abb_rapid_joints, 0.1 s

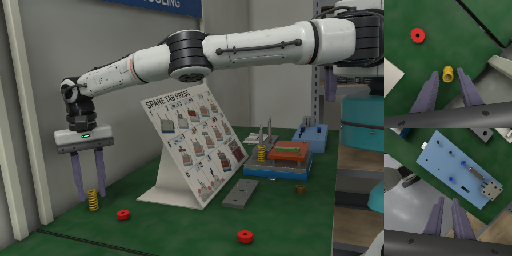R joints 100 71 -90 125 -82 97 1, 359 -300 177, 0 -1 -100, 80 -60 0, 18. L joints 88 53 -110 35 107 -77 -34, 523 590 45, -1 0 -100, 26 97 0, 39. Torso joints 334. Base. Camera -244 907 370, 74 -64 -22, -66 -75 -6
T_ROB_R: MoveAbsJ [100.1,71.1,-89.6,124.6,-81.9,96.5,0.6], vmax, fine, tool0;
T_ROB_R: g_MoveTo 18.0;
T_ROB_L: MoveAbsJ [88.2,52.5,-109.9,35.1,107.0,-77.4,-34.2], vmax, fine, tool0;
T_ROB_L: g_MoveTo 38.9;
Set_torso [333.8];
Set_base [0.0,0.0,0.0];

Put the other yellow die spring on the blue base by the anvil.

T_ROB_L: g_MoveTo 0.0;
Set_base [0.0,-0.1,0.0];
